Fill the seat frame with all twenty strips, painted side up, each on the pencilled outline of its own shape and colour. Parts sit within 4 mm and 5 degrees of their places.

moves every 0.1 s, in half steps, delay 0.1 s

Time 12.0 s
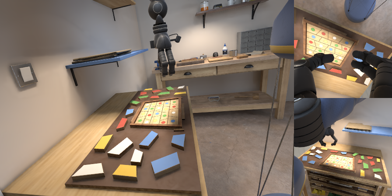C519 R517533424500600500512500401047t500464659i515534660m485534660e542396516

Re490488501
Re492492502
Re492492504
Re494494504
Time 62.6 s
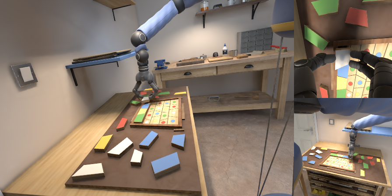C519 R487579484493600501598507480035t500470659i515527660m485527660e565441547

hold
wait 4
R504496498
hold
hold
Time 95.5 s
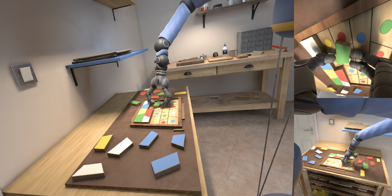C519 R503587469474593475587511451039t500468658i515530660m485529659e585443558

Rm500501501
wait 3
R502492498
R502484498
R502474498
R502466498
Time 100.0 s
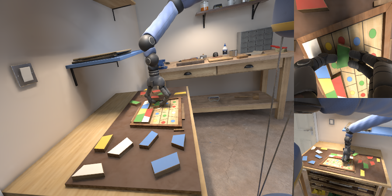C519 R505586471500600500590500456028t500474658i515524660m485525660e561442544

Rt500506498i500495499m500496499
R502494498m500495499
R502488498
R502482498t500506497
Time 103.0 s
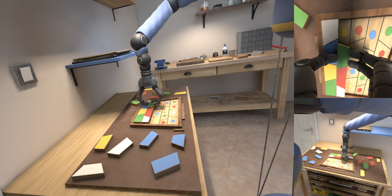C519 R494584465500600500598500480028t500474659i515525660m485525660e552441537

R502506498
hold
R502498498
hold
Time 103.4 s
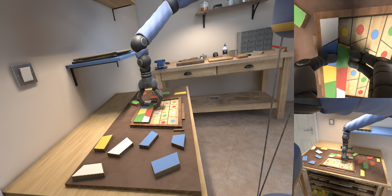C519 R494585465500600500598500480028t500475658i515525661m485525661e552441537

hold
Rt500503499i500497499m500497499
Rt500499500i500499500m500499500
Rt500498500i500502500m500502500
Rt500497500i500503500m500503500
Rt500495500i500505500m500505500
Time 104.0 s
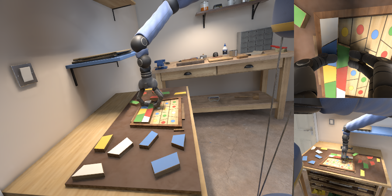C519 R494585465500600500598500480030t500473658i515526661m485526661e552441537

Rt500493501i500506500m500506500
Rt500493501
Ri500502499m500502499
hold
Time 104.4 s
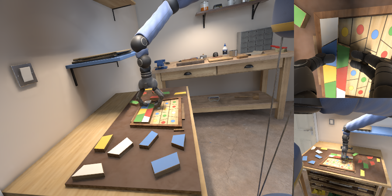C519 R494585465500600500598500480042t500467658i515531661m485531661e552441537

hold
R502494498
R502486498
R502476500t500501500
R502468502
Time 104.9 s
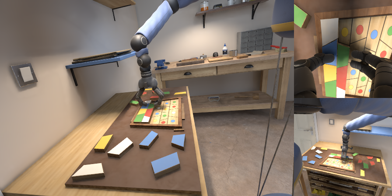C519 R494582465500600500598500480043t500466659i515531660m485531660e553440538

R501470516500508500500
R500478538500518500500t500501500e523490519
R500486570500532502500e538490530
R498492598502546504500
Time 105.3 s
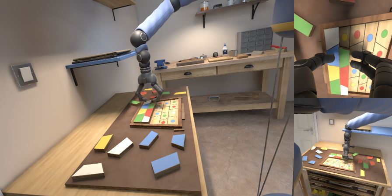C519 R493579473499600500594501467042t500467659i515531660m485531660e558438543

R499496618502554508500
R498498630499560512500
R498498634499562514500e585498551
R498496634499562516500e581492545
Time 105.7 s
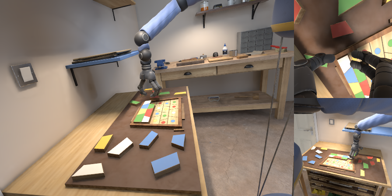C519 R492579501493600501572506431041t500467659i515531660m485531660e576437554

R496494632499560518500
R498496632497560518500
R498498634495562518500
R496498634493560518500
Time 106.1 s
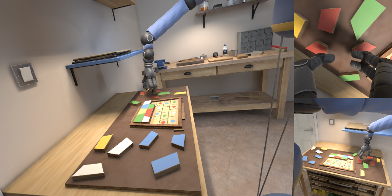C519 R491579530482598504533510406041t500467659i515531660m485531660e593436562

R496502632491560517500
R496506628489558515500
R497508614489550513500
R496508594491542510500e506500502
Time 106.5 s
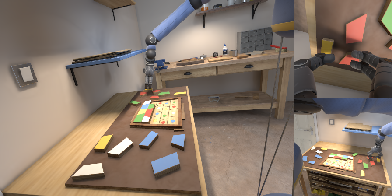C519 R489580558475597506490503401041t500467659i515531660m485531660e603437565

R498510562494530506500
R498504532498516504500
R503502512
hold
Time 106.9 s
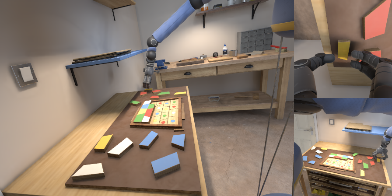C519 R489583567473596507476500403041t500467659i515531660m485531660e603436565

R502498498500500500500
hold
hold
hold
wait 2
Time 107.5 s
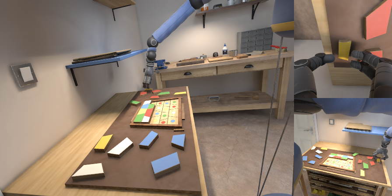C519 R489583567473596507476500403041t500467659i515531660m485531660e603437565

R502494496
hold
hold
hold
R496504496500502500500
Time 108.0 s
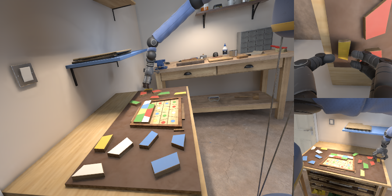C519 R489583567473596507476500403041t500467659i515531660m485531660e603437565

R492512494
R494520494
R500522498
R504518500
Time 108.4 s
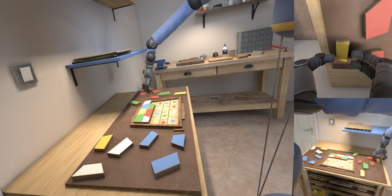C519 R487587567474596507475500403041t500467659i515531660m485531660e599438564

R504510498
R502504498
R502500498
R502498498
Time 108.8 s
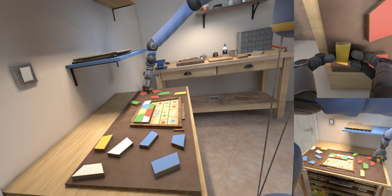C519 R487589567473596507475500403041t500467659i515531660m485531660e599439564

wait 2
Rt500509500i500492500m500492500
Rt500502499i500499500m500499500
Rt500503499i500498500m500498500
Rt500498500m500495500
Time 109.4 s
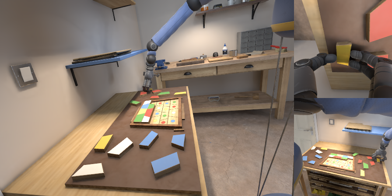C519 R487589567473596507475500403034t500471659i515528660m485528660e599439564

Rt500498500m500495500
Rm500495500
Rt500501500m500500499
Rt500504499i500498499m500499499
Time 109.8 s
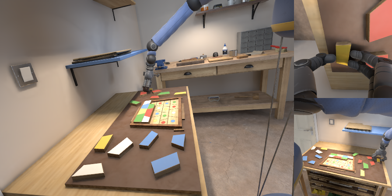C519 R487589567473596507475500403034t500469658i515528660m485524660e599439564

R502490498
R502482498t500504499i500497500
R502468498i500497500m500498500
R502456496t500503500
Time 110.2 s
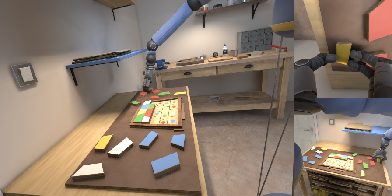C519 R487587567473596507475500403029t500473658i515526659m485523659e600438564

R504450492t500503499i500498499m500497499
R505452482t500503499i500497499m500497499
R510462461500496500500t500499501i500501501m500501501
R516476435500492500500t500500501i500499501m500500501
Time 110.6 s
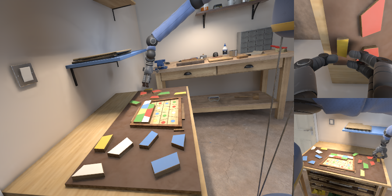C519 R488578564473596507475500403023t500476657i515523659m485520659e605436566

R521490419500490500500t500501501i500498501
R515496445t500501500i500499500
Rt500502500i500498500
Rm500499500
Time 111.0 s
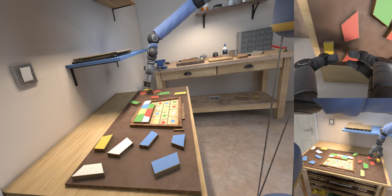C519 R491576552473596506480500402023t500477658i515522660m485521660e607435566

R502496498500500500500i500498500
Rt500501500m500499500
hold
hold
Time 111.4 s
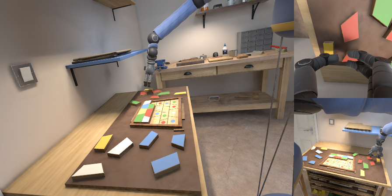C519 R491576552473596506480500402020t500478658i515521660m485520659e607435566

hold
R502498504t500497500i500503500m500504500
R499502512t500489501i500511500m500511501
R494508530500502500500i500510500
R489514543500504500500
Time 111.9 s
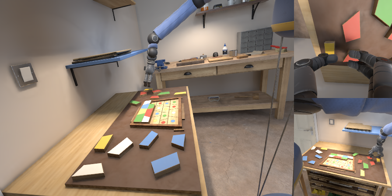C519 R490578555473596506480500402036t500470659i515528660m485528660e606436566

R489518551500504500500m500503500
R489518549500504500500
R494514534
R497508518
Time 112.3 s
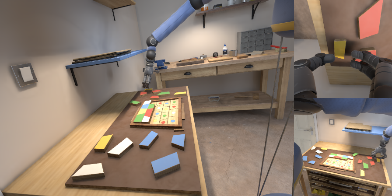C519 R488582565473596506477500403041t500467659i515531660m485531660e603437565

R500502506502502502500
hold
hold
R502496498500500500500
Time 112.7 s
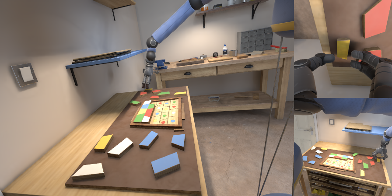C519 R487583566473596507476500403041t500467659i515531660m485531660e602438565

hold
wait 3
R504496498
R504496500
hold
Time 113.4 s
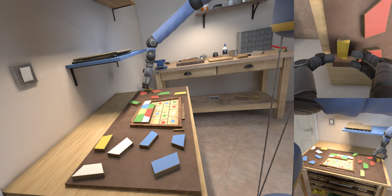C519 R488583566473596507476500403041t500467659i515531660m485531660e602438565

hold
hold
R502504498
R502512498500502500500
R502518498
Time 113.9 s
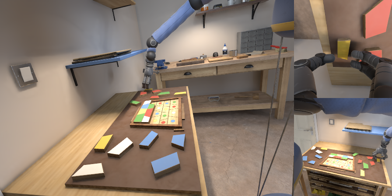C519 R488584567473596507476500403041t500467659i515531660m485531660e601438565

R502520500
R504516500
R504510498
R502504496
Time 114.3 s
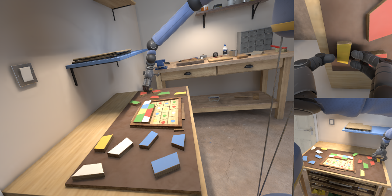C519 R488589567473596507476500403041t500467659i515531660m485531660e600440564

R502500496
R502498498
hold
hold
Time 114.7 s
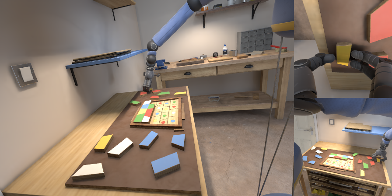C519 R488590567473596507476500403041t500467659i515531660m485531660e600440564

Rt500507500i500496500m500496500
Ri500490500m500490500
Ri500494501m500495500
Rt500498499i500501500m500495500
Rt500501498i500500499m500500499
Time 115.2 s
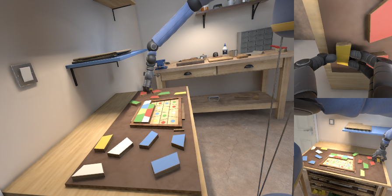C519 R488590567473596507476500403032t500471660i515526661m485526661e600440564

Rt500504497i500497498m500498498
R502494498t500506497i500495498m500497498
R502486498t500505498
R502476498t500505498i500494498m500495498
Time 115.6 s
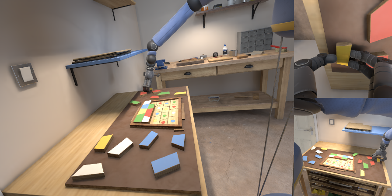C519 R488589567473596507476500403030t500473657i515526660m485525659e600440564

R502462496t500505499m500496499
R502452496
R505450488500498500500
R510456473500494500500
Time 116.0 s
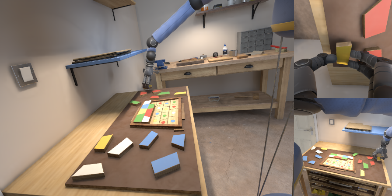C519 R488581566473596507476500403030t500473658i515526660m485524660e604437566

R513468445500488500500
R521482419500482500500
R526494393500478500500
R529496380500474500500
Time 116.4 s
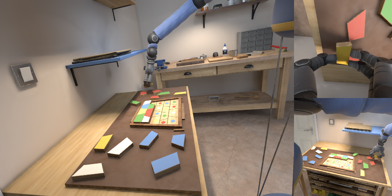C519 R492577547472596503490500400030t500473658i515526660m485524660e608436567

R530496374500472498500e486500497
R532496372498470498500e482500495
R530496370498470500500e482502495
R534498372498472500500
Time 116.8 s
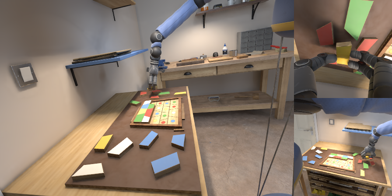C519 R498576523472596498509501400030t500473658i515526660m485524660e606436566

R534498372498472500500
R534498372498470500500
R532498374500470500500
R529500380500474500500e455508485
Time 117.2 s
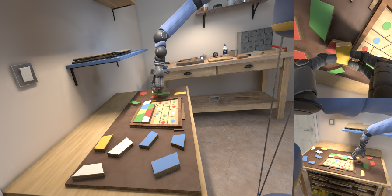C519 R505577492473596492533501405030t500473658i515526660m485524660e599438564

R524508399498478500500
R519514421498482498500
R517520453500488498500
R509518477
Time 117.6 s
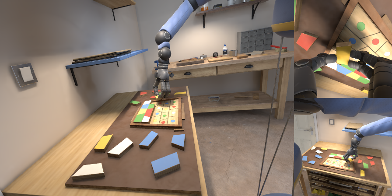C519 R509581478475596489543501410030t500473658i515526660m485524660e591441561

R507522490498498500500
R502524496
R500520500
R502514500
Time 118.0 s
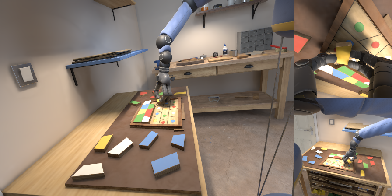C519 R509586477475596488543500410030t500473658i515526660m485524660e589443560

R502510498
R502506498
hold
hold
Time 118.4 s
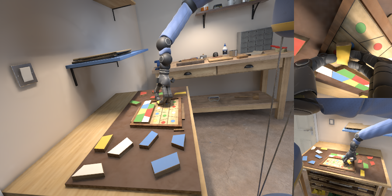C519 R509587477475596487543500410030t500473658i515526660m485524659e588443559

hold
Rt500502500i500497499m500498500
Rt500500499i500499500m500499500
Rt500499500i500502500m500501500
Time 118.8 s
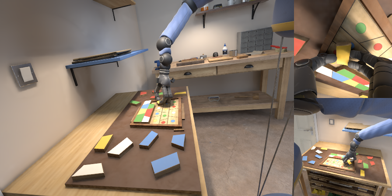C519 R509587477475596487543499410031t500472659i515526660m485524659e588443560

Rt500498500i500503500m500503500
Rt500497500i500504500m500504500
hold
Rm500503501
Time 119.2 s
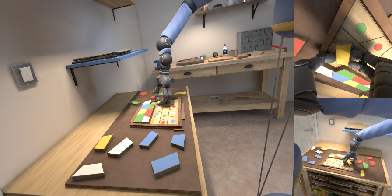C519 R509587477475596488543500410038t500468658i515530660m485528659e588444559

hold
Rm500502501
hold
R502492498
R502484498
R502474498
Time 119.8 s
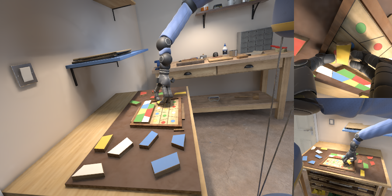C519 R509586477475596488543500410039t500468658i515530660m485530660e589443560

R504466498
R504470498502500498500
R504480500502500496500
R502490498507498486500
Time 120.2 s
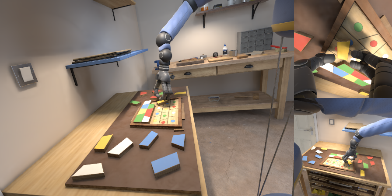C519 R509581478476596488544500410039t500468658i515530660m485530660e590441560

R504498498514496473500
R502500498516496469500e412502457
R504502500516498471500
R506500500511498479500
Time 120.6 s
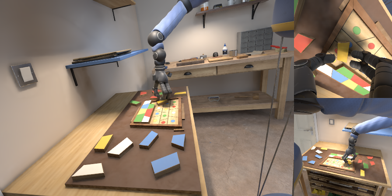C519 R510582478497600498546499411039t500468658i515530660m485530660e576442553

R506500500
R506500500504500496500
hold
hold
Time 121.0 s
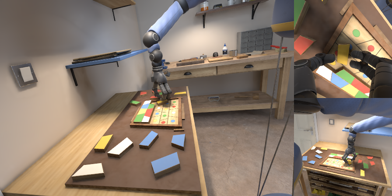C519 R511582478500600500546500411039t500468658i515530660m485530660e572442551

hold
hold
hold
hold
R504502498500502500500
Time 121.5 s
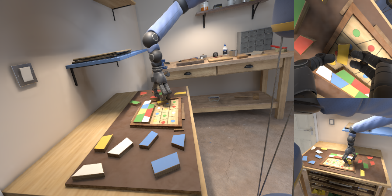C519 R511582478500600500546500411039t500468658i515530660m485530660e571442551

R504510496500506500500
R504516496
R502516498
R502508498
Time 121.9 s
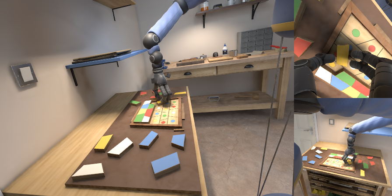C519 R511585478500600500544500410039t500468658i515530660m485530660e571444550

R502500498
hold
hold
Rt500505500i500495499m500496500
Rt500513500i500488499m500488500
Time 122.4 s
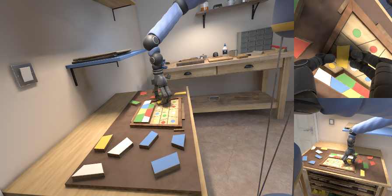C519 R511586478500600500544500410038t500469658i515529660m485529660e571444550

Rt500506500i500495500m500495500
Rt500501499i500499499m500500499
Rt500502497i500499498m500499498
Rt500504497i500497498m500497498
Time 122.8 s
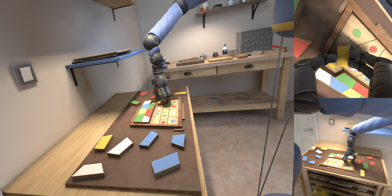C519 R511586478500600500544500410028t500474658i515525659m485525659e571444550

Ri500497499
R502496498t500505498i500496499m500496499
R502494498
R502488498t500506498i500495499m500495499
R502482498
R502476498
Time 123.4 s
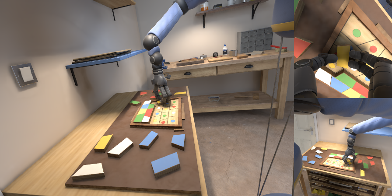C519 R511585478500600500544500410028t500474658i515525660m485525660e571443551

R500470498500496500500
R494468500500484500500
R486472503500470500500
R478482507500452500500e490486495
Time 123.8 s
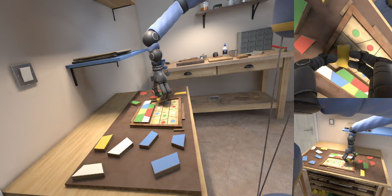C519 R510579478500600500551500414028t500474658i515524660m485524660e572441551

R471490508500438500500
R469494508502432500500
R472498506502434500500
R474498506500440500500
